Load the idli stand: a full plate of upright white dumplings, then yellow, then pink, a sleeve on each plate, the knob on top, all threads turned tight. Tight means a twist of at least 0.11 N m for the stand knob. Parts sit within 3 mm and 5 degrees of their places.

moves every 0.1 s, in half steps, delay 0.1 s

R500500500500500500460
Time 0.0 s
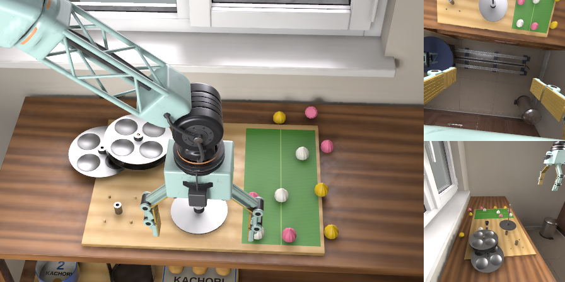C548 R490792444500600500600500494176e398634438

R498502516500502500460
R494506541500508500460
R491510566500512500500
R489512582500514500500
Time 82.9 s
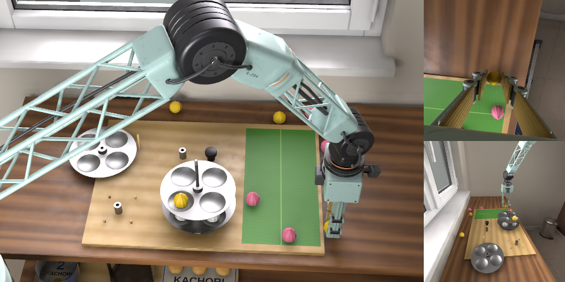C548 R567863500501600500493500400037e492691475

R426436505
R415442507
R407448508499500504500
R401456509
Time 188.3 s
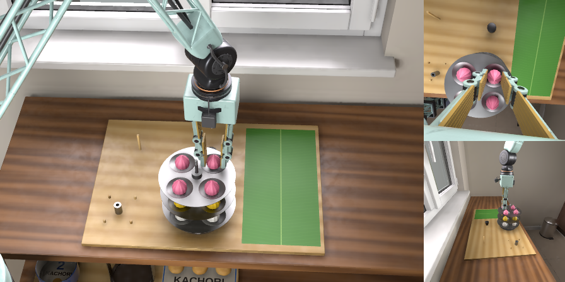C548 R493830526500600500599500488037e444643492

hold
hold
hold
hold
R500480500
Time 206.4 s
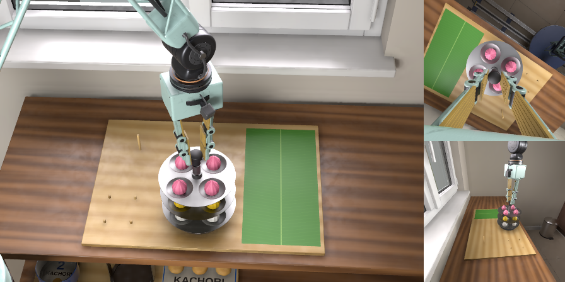C548 R483814516500600500404500470032e430630481

R500504500500584500500
R500504500500584500500
R500504500500584500500
R500502500500580500500
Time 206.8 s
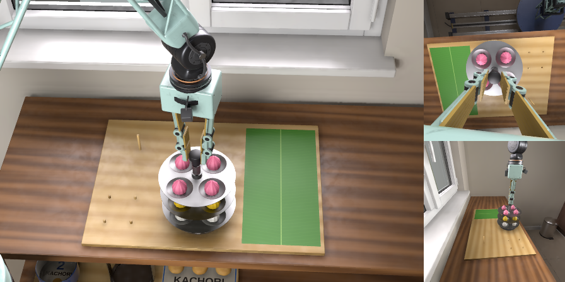C548 R483814516500600500405500532032e430630481

R500502500500556500500
hold
hold
hold
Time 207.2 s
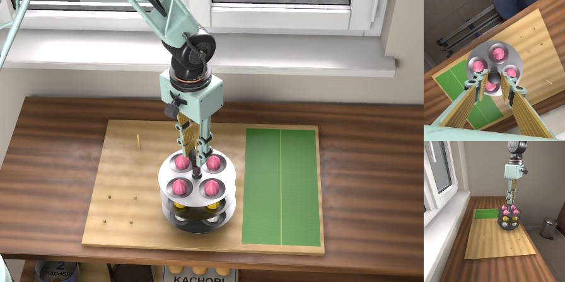C548 R483814516500600500425500566032e430630481

R500502500500500500510
hold
hold
hold
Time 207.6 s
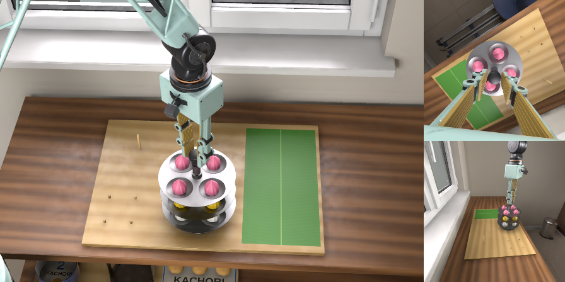C548 R483814516500600500425500566043e430630481

R500500500500488500500
R500500500500456500500
R500500500500430500500
R500498500500420500500
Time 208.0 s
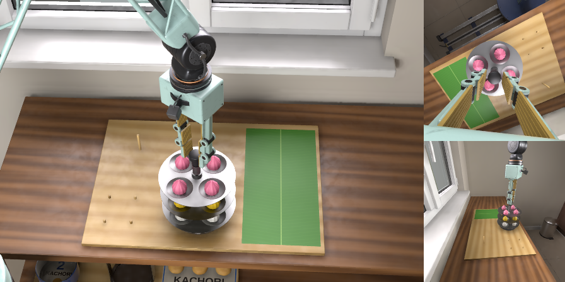C548 R483814516500600500416500555043e430630481

R500498500500418500500
R500500500500420500500
R500500500500420500500
R500500500500420500500
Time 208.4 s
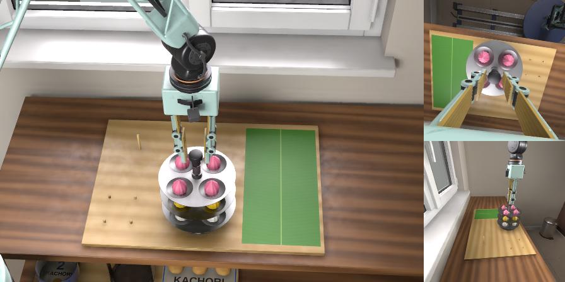C548 R483814516500600500400500497043e430630481

R500500500500420500500
R500500500500420500500
R500500500500418500500
R500500500500418500500
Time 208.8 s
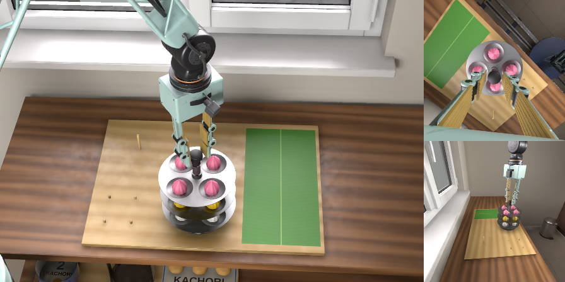C548 R483814516500600500420500440043e430630481

R500500500500420500500
R500500500500420500500
R500500500500420500500
R500500500500418500500
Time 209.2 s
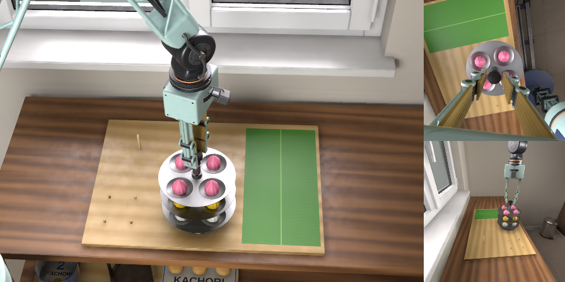C548 R483814516500600500469500405043e430630481

R500500500500420500500
R500500500500420500500
R500500500500420500500
R500500500500420500500
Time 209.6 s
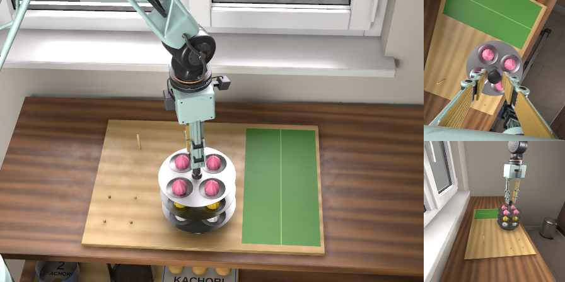C548 R483814516500600500529500404043e430630481

R500500500500418500500
R500500500500418500500
R500500500498420499500
R500500500498420499500
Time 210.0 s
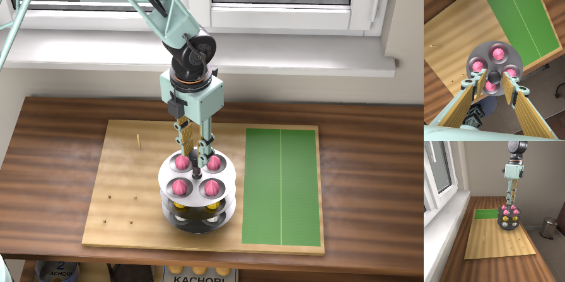C548 R483814516500600500579501439043e430630481

R500500500500420500500
R500500500500420500500
R500500500500420500500
R500500500500420500500
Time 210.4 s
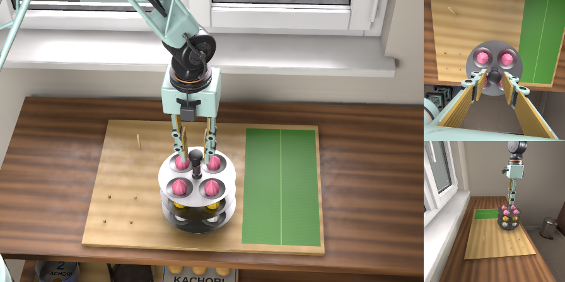C548 R483814516500600500600500495043e430630481

R501500498500420500500
R500500500500418500500
R499500502500418500500
R500500500500420500500
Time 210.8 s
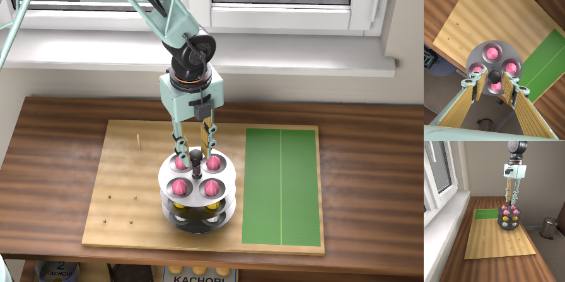C548 R483814516500600500584500554043e430630481

R500500500500420500500
R500500500500420500500
R500500500500420500500
R500500500500420500500
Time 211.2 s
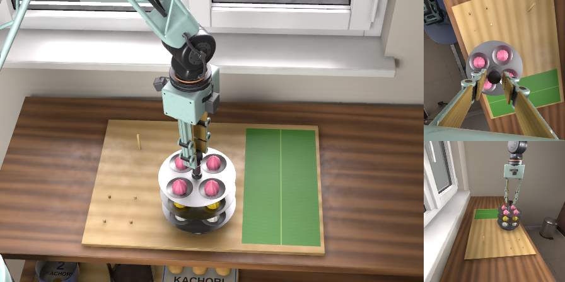C548 R483814516500600500538500593043e430630481

R500500500500420500500
R500500500500420500500
R500500500500438500500
R500500500500470500500
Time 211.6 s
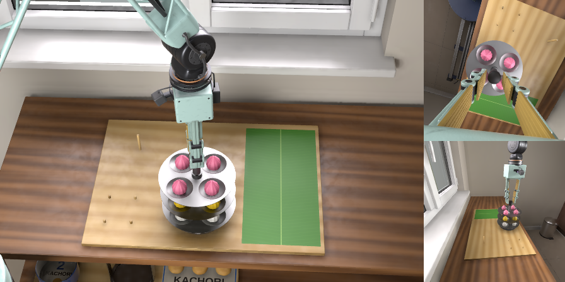C548 R483814516500600500478500598043e430630481

hold
R500500500500500500500
R500500500500500500480
hold
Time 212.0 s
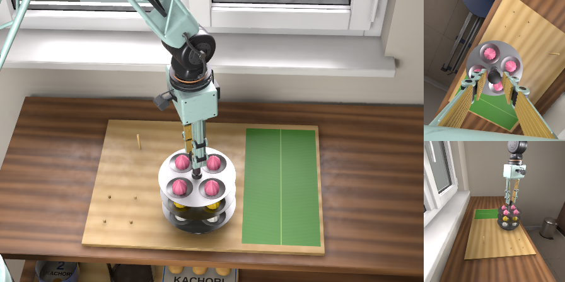C548 R483814516500600500465500594043e430630481

hold
hold
hold
hold
R500500500500518500500
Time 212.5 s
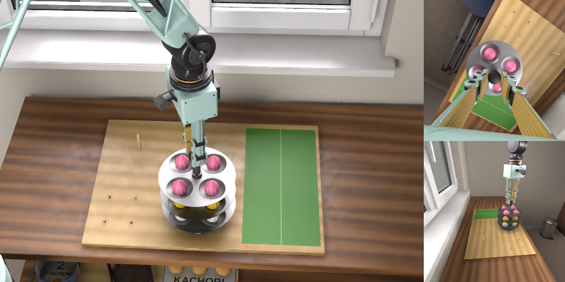C548 R483814516500600500465500594032e430630481

R500500500500552500500
R500500500500574500500
R500500500500580500500
R500500500500582500500
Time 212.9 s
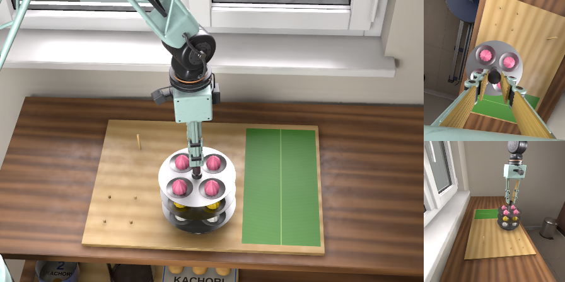C548 R483814516500600500497500600032e430630481

R500500500500580500500
R500500500500580500500
R500500500500580500500
R500500500500580500500
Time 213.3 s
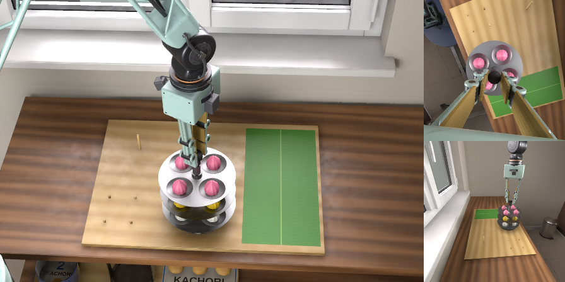C548 R483814516500600500555500583032e430630481

R500500500500580500500
R500500500500582500500
R500500500500582500500
R500500500500580500500
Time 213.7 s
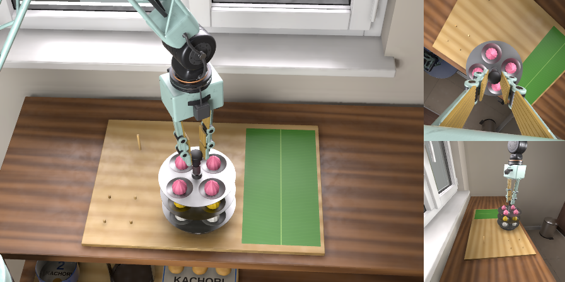C548 R483814516500600500593500536032e430630481

R500500500500580500500
R500500500500582500500
R500500500500582500500
R500500500500580500500
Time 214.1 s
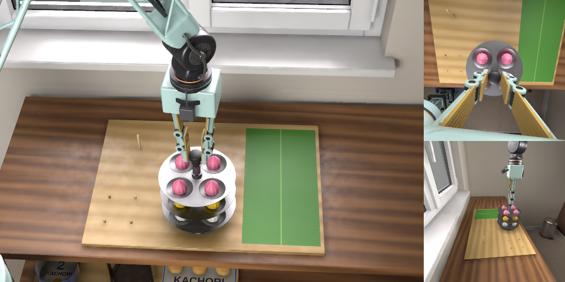C548 R483814516500600500597500476032e430630481

R500500500500580500500
R500500500500580500500
R500500500500580500500
R500500500500580500500
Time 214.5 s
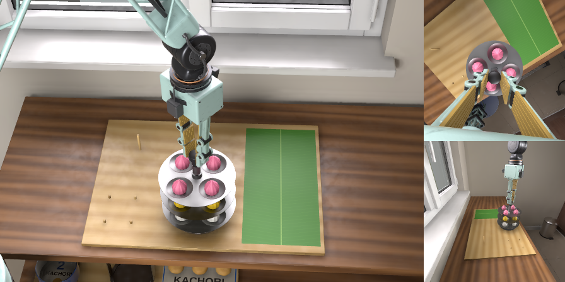C548 R483814516500600500566500425032e430630481

R500500500500580500500
R500500500500580500500
R500500500500582500500
R500500500500582500500
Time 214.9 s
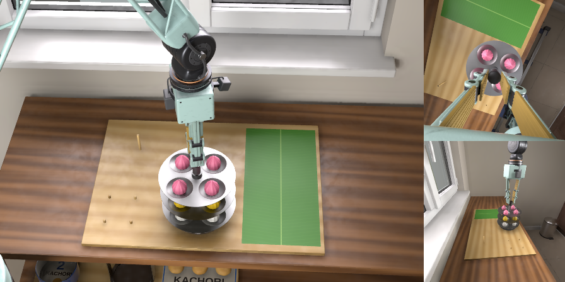C548 R483814516500600500511500401032e430630481

R500500500500580500500
R500500500500580500500
R500500500500580500500
R500500500500580500500
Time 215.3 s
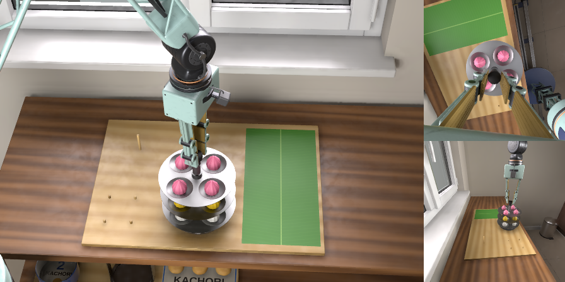C548 R483814516500600500451500413032e430630481

R500500500500582500500
R500500500500582500500
R500500500500580500500
R500500500500580500500
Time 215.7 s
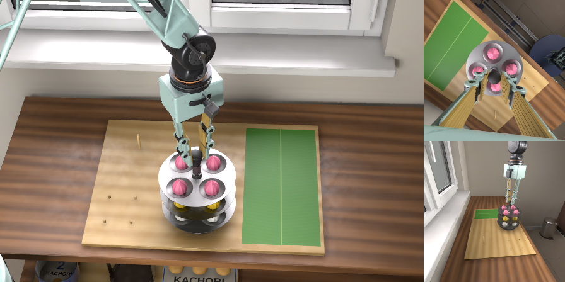C548 R483814516500600500410500457032e430630481

R500500500500580500500
R500500500500580500500
R500500500500580500500
R500500500500582500500
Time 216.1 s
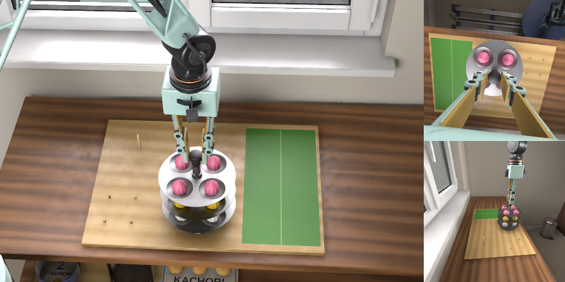C548 R483814516500600500401500516032e430630481

R500500500500580500500
R500500500500556500500
R500500500500524500500
hold
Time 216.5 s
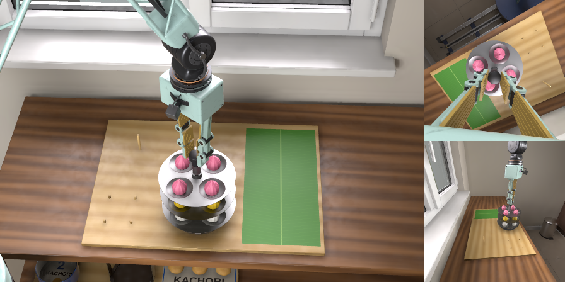C548 R483814516500600500424500565032e430630481

hold
R500500500500500500510
hold
hold
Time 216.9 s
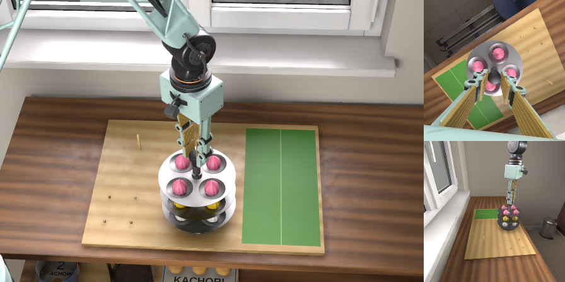C548 R483814516500600500425500567038e430630481

hold
R500500500500490500500
R500500500500460500500
R500500500500432500500
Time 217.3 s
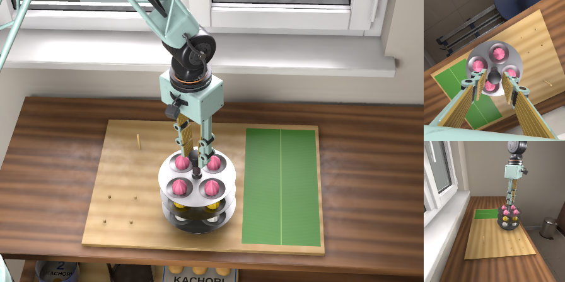C548 R483814516500600500421500561042e430630481

R500500500500420500500
R500500500500418500500
R500500500500418500500
R500500500500420500500
